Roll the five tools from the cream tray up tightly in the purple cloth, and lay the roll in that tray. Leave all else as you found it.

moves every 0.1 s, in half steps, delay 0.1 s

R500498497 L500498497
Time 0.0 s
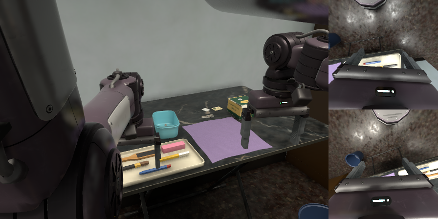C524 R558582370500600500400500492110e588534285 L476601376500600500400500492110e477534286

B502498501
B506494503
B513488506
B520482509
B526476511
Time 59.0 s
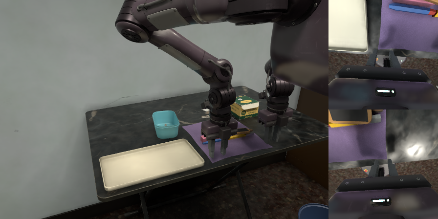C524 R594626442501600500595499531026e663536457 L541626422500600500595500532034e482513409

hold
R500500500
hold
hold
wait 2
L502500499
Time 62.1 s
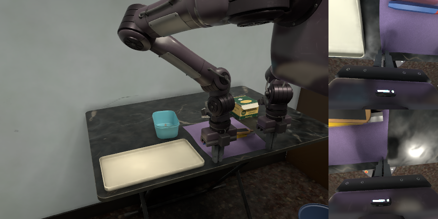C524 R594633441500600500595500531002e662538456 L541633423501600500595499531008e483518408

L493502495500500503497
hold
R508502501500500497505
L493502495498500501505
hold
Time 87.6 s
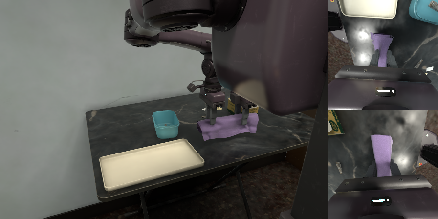C524 R572617466501600500531500405037e638518451 L540612456500600500469500595023e484518416

hold
hold
hold
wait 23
R473496486e475498510 L474498487
R445496477 L445498477
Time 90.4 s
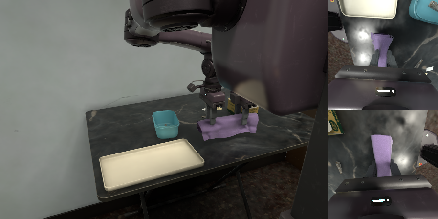C524 R572617466501600500531500405037e638518451 L540612456500600500469500595023e484518416

R423496470 L425498471
R412498466 L412498466
R410498463 L411498464e424488461
R411498464 L411498464e429488457
R411498464e410494507 L412498466e430488452
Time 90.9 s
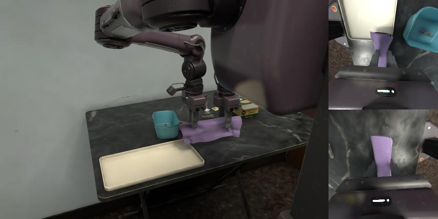C524 R552617458501600500531500405037e620521455 L520611449500600500469500595023e465517408

R411498464e406490502 L411498464e434488448
R411496464e411500492 L411498464e439488444
R411498464e412504484 L412500466e442488442
R411498464e407490481 L412498466e448486439
R411496464e407488475 L412498466e454486437
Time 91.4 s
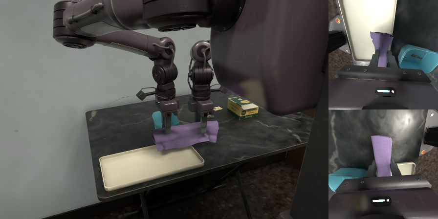C524 R527617449501600500531500405037e595522454 L495611440500600500469500595023e446513393

R412496466e411498467 L412498466e460486435
R414498464e415504459 L414498464e465486435
R417500465e418504451 L418500466e469486440
R425504468e424506445 L427504467
R450516471 L452514470
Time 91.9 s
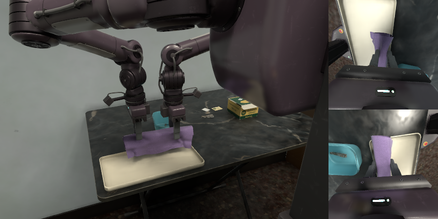C524 R502617440501600500531500405037e570521445 L470612431500600500469500595023e435509376

R480526472 L480526472
R502528470 L503528472
R513524469 L513524469
R515522465 L516520466
R516520463 L516520463
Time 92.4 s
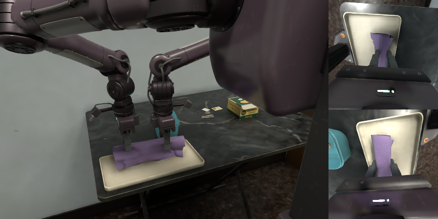C524 R496623432501600500531500405037e563525438 L464618423500600500469500595023e432510368

R516520463 L516520463
R515520465 L516520466
R514518473 L514518473
R510514481 L510516481
R507508489
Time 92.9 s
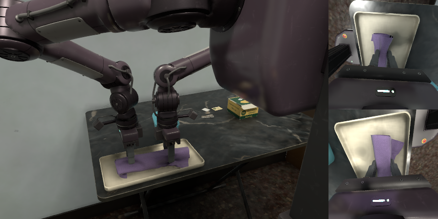C524 R499629423501600500531500405037e565529437 L467624414500600500469500595023e431513364

hold
L503500497
hold
hold
hold
